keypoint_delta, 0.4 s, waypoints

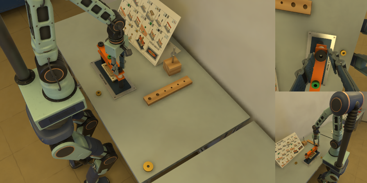R -98 1001 863, 0 100 1, -57 0 -82, 38. Base. Camera 1168, -1 81 59, 100 1 0

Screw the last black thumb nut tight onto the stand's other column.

R501500501456500488540500509
